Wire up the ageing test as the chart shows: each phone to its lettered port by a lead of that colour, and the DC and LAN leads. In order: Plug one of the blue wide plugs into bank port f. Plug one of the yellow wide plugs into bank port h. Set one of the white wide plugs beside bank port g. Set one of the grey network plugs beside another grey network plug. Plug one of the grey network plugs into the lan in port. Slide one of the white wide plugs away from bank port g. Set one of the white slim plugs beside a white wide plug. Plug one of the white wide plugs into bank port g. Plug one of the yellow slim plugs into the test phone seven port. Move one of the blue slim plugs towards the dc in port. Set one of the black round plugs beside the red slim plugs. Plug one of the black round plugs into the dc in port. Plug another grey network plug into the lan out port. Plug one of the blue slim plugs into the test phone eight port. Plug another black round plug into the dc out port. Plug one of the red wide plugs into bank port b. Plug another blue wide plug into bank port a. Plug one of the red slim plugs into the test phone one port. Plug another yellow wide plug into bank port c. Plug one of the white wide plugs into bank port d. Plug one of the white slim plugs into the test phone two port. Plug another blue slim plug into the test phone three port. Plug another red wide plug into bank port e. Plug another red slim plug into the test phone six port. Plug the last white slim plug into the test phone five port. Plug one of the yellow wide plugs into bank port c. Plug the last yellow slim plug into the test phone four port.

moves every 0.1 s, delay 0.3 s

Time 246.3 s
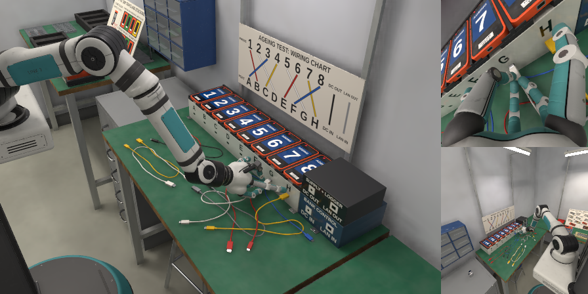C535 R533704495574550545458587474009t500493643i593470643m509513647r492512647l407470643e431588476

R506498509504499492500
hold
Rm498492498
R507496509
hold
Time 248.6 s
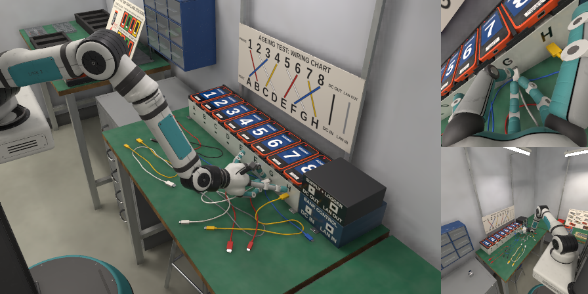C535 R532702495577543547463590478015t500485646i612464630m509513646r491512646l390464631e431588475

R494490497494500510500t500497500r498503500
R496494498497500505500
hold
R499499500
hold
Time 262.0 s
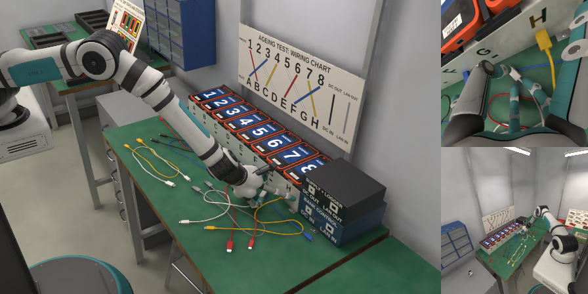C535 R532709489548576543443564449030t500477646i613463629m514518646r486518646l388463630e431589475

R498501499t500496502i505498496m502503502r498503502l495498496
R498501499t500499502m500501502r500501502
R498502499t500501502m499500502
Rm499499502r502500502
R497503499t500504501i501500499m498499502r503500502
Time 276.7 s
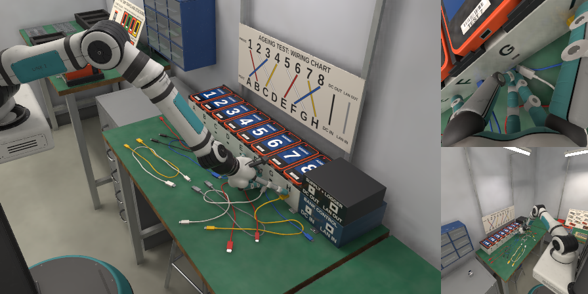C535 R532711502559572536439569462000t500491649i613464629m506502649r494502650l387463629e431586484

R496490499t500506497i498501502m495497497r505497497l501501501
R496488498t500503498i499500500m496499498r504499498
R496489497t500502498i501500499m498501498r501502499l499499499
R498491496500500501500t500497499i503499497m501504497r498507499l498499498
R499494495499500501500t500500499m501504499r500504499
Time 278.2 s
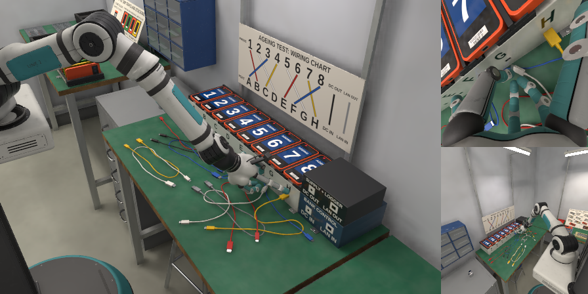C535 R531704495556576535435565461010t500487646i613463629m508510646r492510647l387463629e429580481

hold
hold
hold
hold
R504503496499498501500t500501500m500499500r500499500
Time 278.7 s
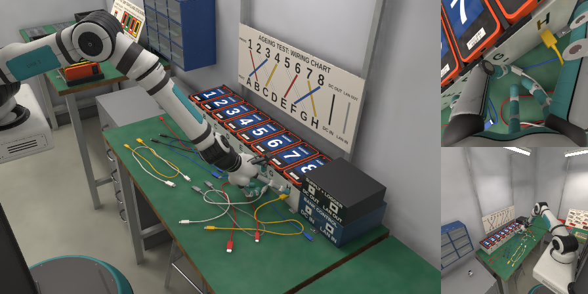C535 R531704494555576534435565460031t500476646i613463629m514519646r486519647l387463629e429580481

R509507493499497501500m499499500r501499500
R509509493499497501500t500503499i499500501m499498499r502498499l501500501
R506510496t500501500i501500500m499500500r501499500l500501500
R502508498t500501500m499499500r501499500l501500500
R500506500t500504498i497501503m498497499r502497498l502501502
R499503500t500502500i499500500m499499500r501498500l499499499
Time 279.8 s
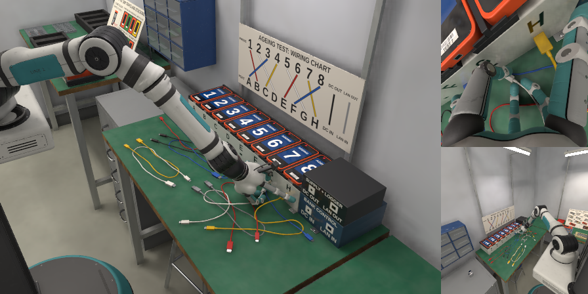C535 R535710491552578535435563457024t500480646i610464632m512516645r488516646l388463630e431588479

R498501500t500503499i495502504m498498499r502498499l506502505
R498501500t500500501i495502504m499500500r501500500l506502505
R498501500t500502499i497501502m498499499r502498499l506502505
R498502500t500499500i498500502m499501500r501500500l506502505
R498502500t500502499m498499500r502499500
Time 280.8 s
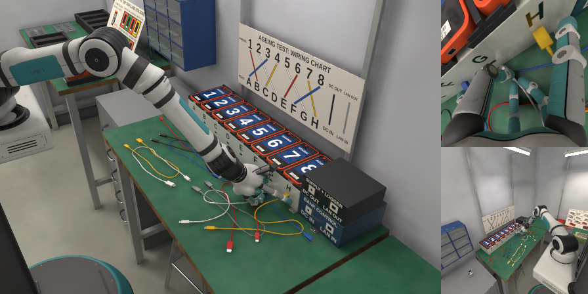C535 R534711491552578535435563457010t500488643i599468640m510510643r492509643l396465637e432589479

Ri500500499r502500500
Rt500499501i499500500m499502501l503502503
Rt500498501i497501501r501502501l502502501
Ri499500500l500501500
R498501499t500501500r501501500
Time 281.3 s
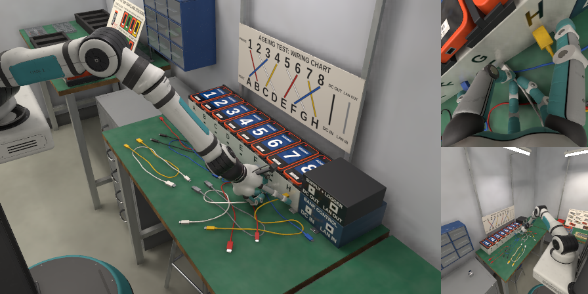C535 R534712491552578535435563457008t500489643i597469641m509509643r492508643l396465637e432589479

R497501497i500500501m498501501r502500500l500501500
R496500495t500503499i498501501m498500500l501501501
R495500495i496501502m498500500r503499499l502502502
R495500495t500502499i496501502m497500499
R496500496i497501502r503499499
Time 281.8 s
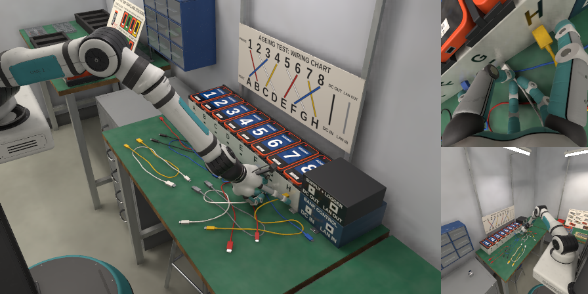C535 R533712491552578535435563457007t500488643i596469642m509508643r491508643l397465638e431589478

Rl502502501
Rt500501500i498501501m498500500
R499499500
Rl505503503
Rt500501500i499500500m497500500r503499499l506503504
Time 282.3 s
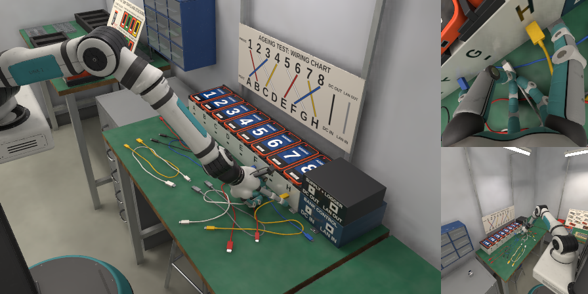C535 R532712489552578535435563457005t500491642i591470644m508508643r492507643l399466639e431588477

Rl506503504
Rr504499499l506502503
Rt500501500m497499499l505502503
R499499500
Rr504499499l505502503
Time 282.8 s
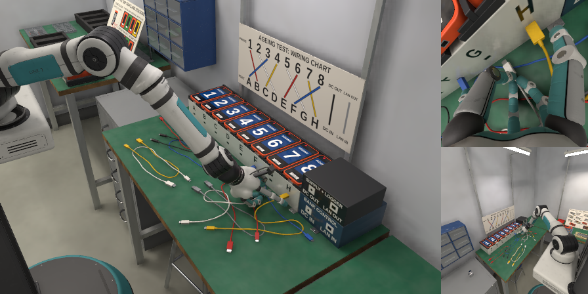C535 R532712489552578535435563457004t500492642i589471645m508507644r492507644l403468641e431588477

Rl504502502
Ri502500499m497500499l503501502
Rt500501500m496499499
Ri501500500r504498498l504502502
Rl503501501
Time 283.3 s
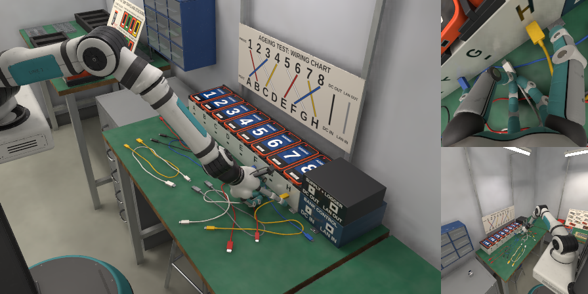C535 R532712489552578535435563457002t500493642i589471645m508507644r492507644l405469642e431588477

Ri499500501
Rt500501499m496499498l505502502
Rl506502503
hold
Rt500501500m496499499
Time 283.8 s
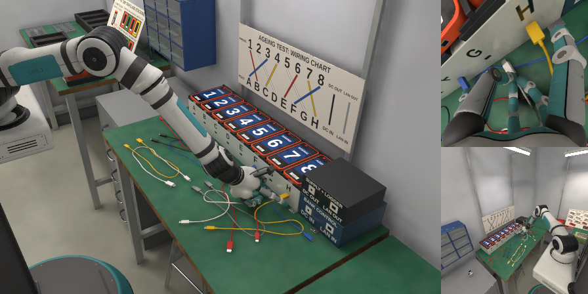C535 R532712489552578535435563457002t500493643i590471645m508507644r492506644l405468642e431588477

hold
hold
Rr505498498
hold
Rm496498498
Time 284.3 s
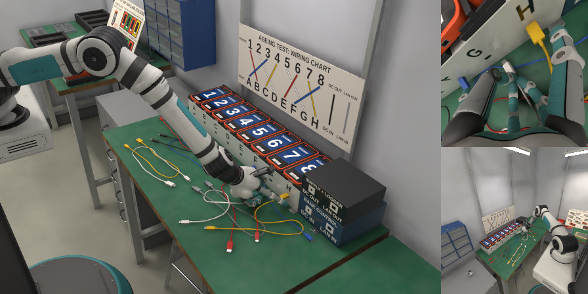C535 R532712489552578535435563457001t500494643i589471645m508507644r492506644l405469642e431588477

R499498500
R499496500
R499494500
R498491500m496499499l505502503
R496488501501501499500
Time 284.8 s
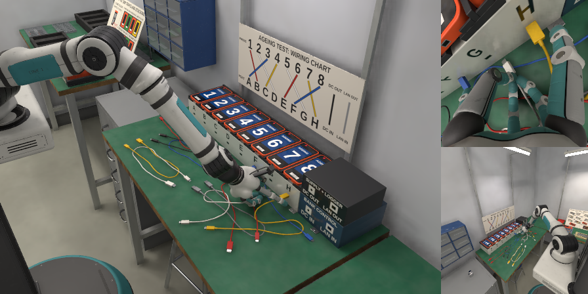C535 R531711489552578535435563457001t500494643i589471645m508506644r492506644l406469642e431587477

R492486502502501497500
R488487503503502495500
R488488503503502495500t500496504i523492484m499503502r501503502l477493484
R490490502502502496500t500498504m497500502r503501502
R495494501t500500502r504499501
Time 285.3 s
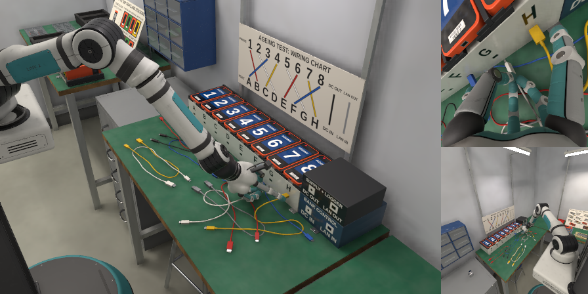C535 R529706489555576536437566459001t500494643i589471645m507506645r492506645l411471645e429583477

Rt500504501i507498494m496497500r505497500
Rt500505500m494494501r506495501
Rt500505500r507494500
Rt500506500m493493498r508493498
hold
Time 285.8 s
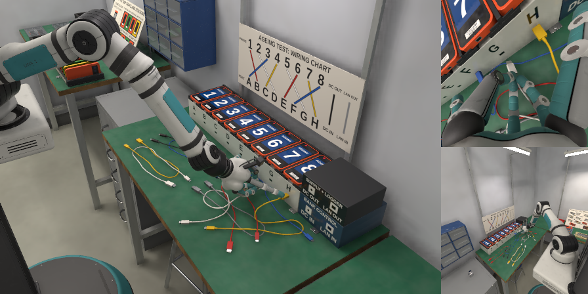C535 R527703490559572536439569462002t500494647i612463630m508507648r492507648l388464630e427578477

Rt500506496i499500501m492493496r508494496l501500501
Rt500510493i495502504m490490494r510491494l504501503
Rt500511492i494502505m489489493r511490493l506502505
Ri494502505r511490493l506502505
Rt500510494i494502505l506502505
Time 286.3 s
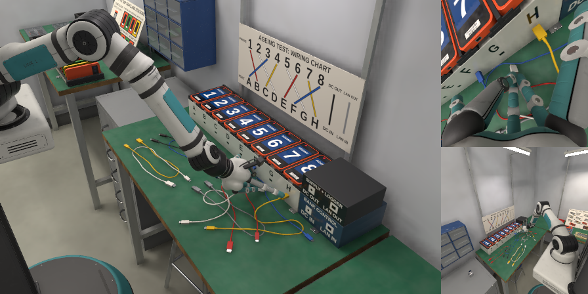C535 R527703490559572536439569462000t500495649i612463630m507506651r492505651l388464630e427578477

Ri494502505l506502505
Ri494502504l506502504
Ri494502504l506502504
Ri494502504l507502504
Ri493502504l507502504
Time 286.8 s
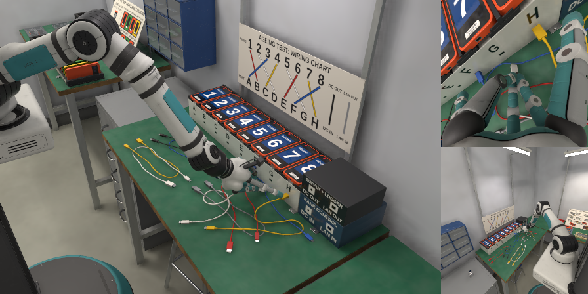C535 R527703490559572536439569462000t500495648i603466637m506504651r493504651l396466636e427578477

Rl507502504
Rl506502503
Ri496501502l505502503
Ri496501502
hold
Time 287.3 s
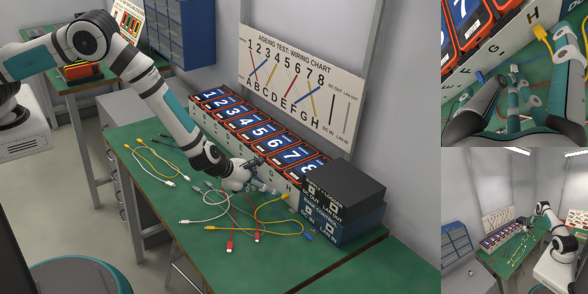C535 R527703490559572536439569462000t500495648i593469643m506504651r493504651l407470643e427578477

Ri498501501
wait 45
R498501500497500499500
R498504499493500498500
R497506500491500497500
R497507499491500497500
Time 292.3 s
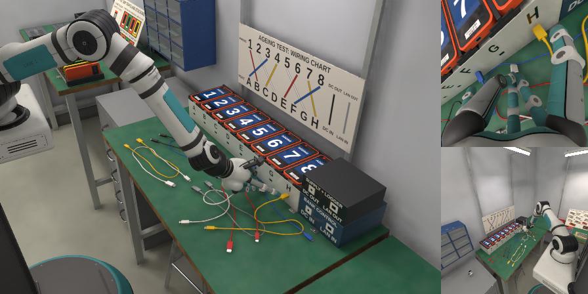C535 R527703490559572536439569462000t500495648i589471645m506504651r493504651l411471645e427578477

R497507498494500498500
R497507496
R497506496
R497505496
R497505497
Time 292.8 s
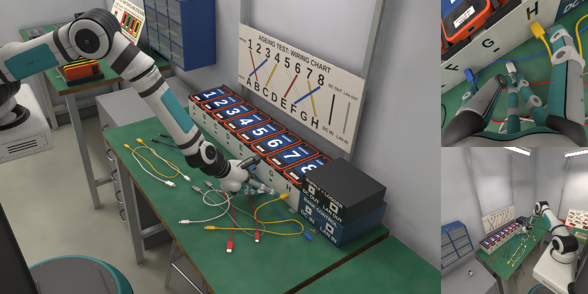C535 R526707489562574527442566453000t500495648i589471645m506504651r493504651l411471645e428578480

R498505498m490491494l500501500
R500503499500500500500t500507495i506498497m492494495r509494495l494499497
R501500500501500501500t500503498i513496492m494496497r507497497l487497492
R502499501502500502500t500497499i522493485m496499494r502503496l483496489
R503498502502500502500t500500499m497501497r504500497l483495488
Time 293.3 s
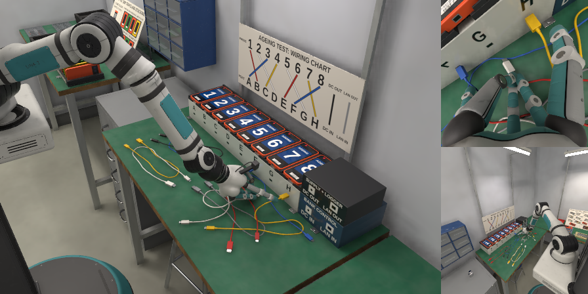C535 R525710487562574527442566453000t500495648i589471645m506504651r493504651l410470645e429580479

R502498502502500502500t500498499i511497491m500506497r500507498l487496490
R501498502502500502500t500499500i504499496m498504496r504503496l494498495
R502497501502500503500t500496500m499506495r502505495
R502497501503500503500t500497500m497503495r504503496
R502497501503500503500t500492501i502499498m499506497r502505497
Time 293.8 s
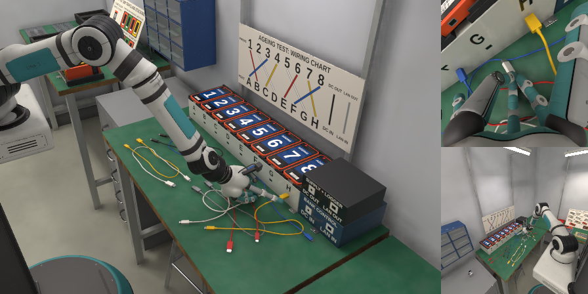C535 R526711488560575529439566455002t500493647i612464630m508506649r492506649l389464631e429582478

R501496501503500503500t500489503m499506499r501506499
R501492501502500502500t500483503m501509499r499509499
R501488501501500501500t500483504i504499496m502508501r499509501
R501486501t500491501m504509501r496509501
R500486501t500495500m506509501r494509501
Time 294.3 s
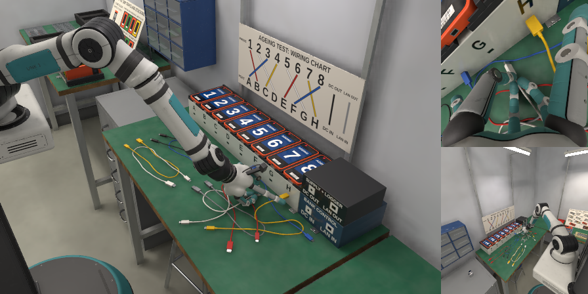C535 R528710488555576533436564459008t500492644i610464632m508511643r492511644l387463629e429582478

R500491501t500499499m504503502r495503501
R499496501m502499503r497499502
Rm500496502r499497502
Rr500497501
hold
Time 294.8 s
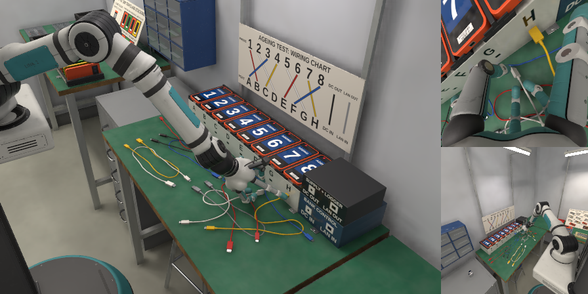C535 R529704489555577534435564459037t500475647i610464632m514524645r486523645l387463629e428579478

R499499500
Rt500501500i503499497m499499500r501499500
R501499500i502499498m499499499r501499499
R503499499t500504498i500500499m497496498r503496498l502501502
R504499499501500499500t500502500i503499497m499498500r502498500l500500499
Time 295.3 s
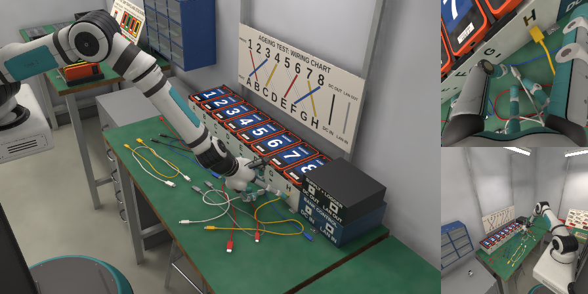C535 R529704489555577534435564459033t500476646i610464632m514520647r485520647l387463629e428579478

R504499498t500503501i503499497m498497501r502498501l500500499
R504499498501500499500r502498501
R504499498t500504500m498496500r502496500
R504499498500500499500t500505500m497496500r503496500l499500500
R504499498500500498500t500505500m497496500r503496500
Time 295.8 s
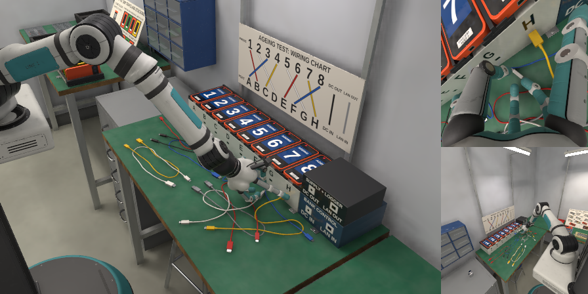C535 R530704488555576534436565460027t500479646i610465632m512517646r488517646l389464630e428581478

R504500499t500505500m497496500r503496500
R504501500501501499500t500505500m497496500r503496500
R505503501t500505500m497496500r503496500
R505504501500500500500t500505500m497495500r503495500
R503506501t500505500m496495500r504495500
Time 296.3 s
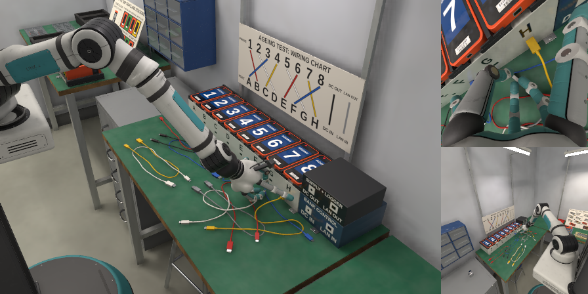C535 R533704487557575535437567460014t500485647i610464632m509512647r491512647l387463629e429583477

R501507501t500505500m495494502r505494502
R500507501t500502499m495495500r505495500
R498507502t500506497i501500499m493494495r505496495l502500502
R496505505t500506497i499500501m492494496r504497497l504501504
R495501507i498500502l505501504
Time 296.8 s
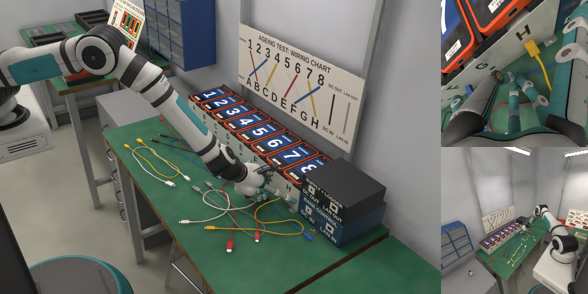C535 R536707488557574535437567461001t500493647i610464632m507507650r494505649l387463629e431587477

R494500507i498500501m493497497l504501503
R495499506r504499498l503501503
R495500506t500505497i498501501m494496496l505502504
R495499506i496502503
R494500507i495502503r504499498l502501502
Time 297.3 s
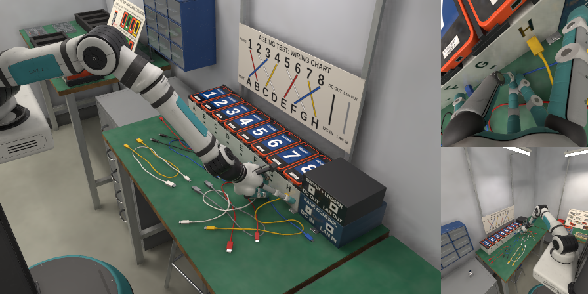C535 R535709489557574535437567461000t500492648i607465634m507504651r495503649l392465634e431587478

R495501506t500504497l502501501
R496500505m495496497l501500500
R496500505i500500501r505498498l499500499
R497500504l501500500
R497500503
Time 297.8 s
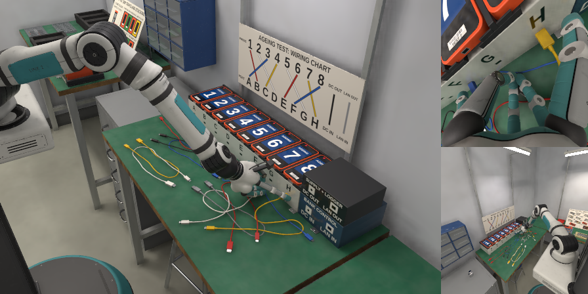C535 R533709493557575535437567461000t500493647i602467638m507505650r494504649l396466637e431586479

R498497502m495496497
R498493501r504499498
R498490500t500501498i503499498m497498497r503500498l497499498
R497490499500499500500t500499499i508497494m498500497r501502498l493498495
R497492498t500494500i509497493m502505497r496509500l492497494
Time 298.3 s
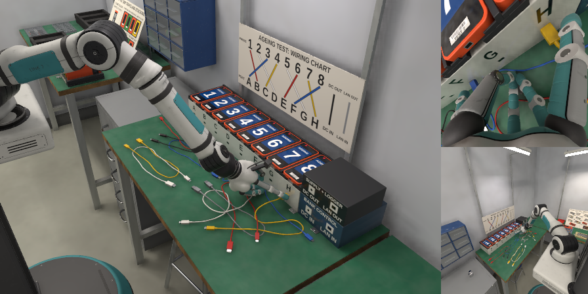C535 R532709494557574535437567461000t500493646i602467638m507504650r494504649l399467638e430585480

R497495497500498501500t500497501m501503498r500504499l493498494
R497497497499497501500t500495501i504499496m502505499r498506499l494498495
R497497498t500498501i503499497m501503500r500502499
R497496498500498501500t500496500m502505500r498504499
R497496497500498501500t500499500m500502500r499502500
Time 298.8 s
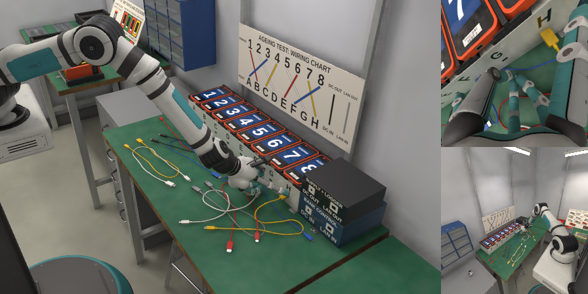C535 R531706494556575536437566460006t500489646i610464632m508507647r492509648l391464632e429582480

R497497497499498500500t500496500m502504500r497504500
R496497498499497500500t500498500m501502500r499501500
R497496499t500496500m502504500r497503500
R498497499500498501500t500493500m504506500r496505500
R498498499t500493500m504507500r496506500
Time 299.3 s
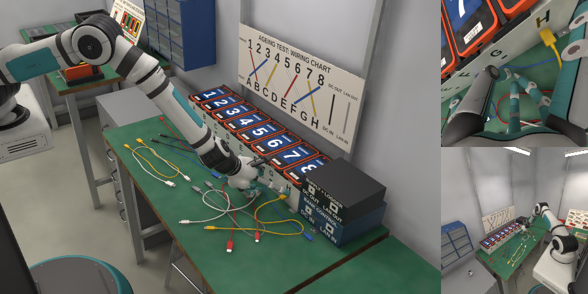C535 R530705492553576537438565456014t500485647i613463629m509512647r491513647l387463629e429581479

Rt500495500m503505500
hold
hold
hold
R498499502500501500500t500502500m499499500r501499500
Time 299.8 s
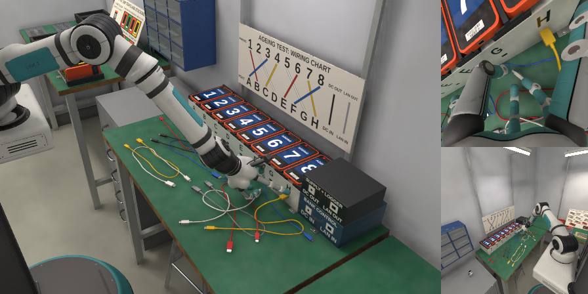C535 R529704492551577539439564454031t500476647i613463629m514519646r487519646l387463629e428581478

R498499504499501501500t500503499i499500501m499498499r501498499l501500501
R497499505499501501500t500506497i495501504m497496498r503496498l505502504
R497500505499502501500t500502500i500500499m499498500r501498500l500501500
R497500505499502501500t500503501i501500499m498498501r502497501l499500499
R497500506499502501500m499498501
R497500506499502501500t500504500m498497500r502497500
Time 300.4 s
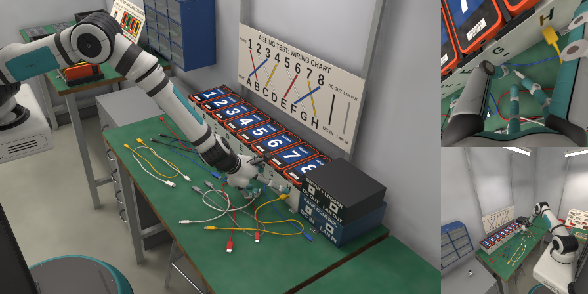C535 R529704493551577537437563454027t500479645i611464630m513518646r487518646l389464630e428580479

R497500506499501501500t500505500m497496500r503496500
R497500504499501501500m497496500r503496500
R497502503t500504500m497496500r503496500
R498503503t500505500m497496500r503496500
R499504503m497496500r503496500
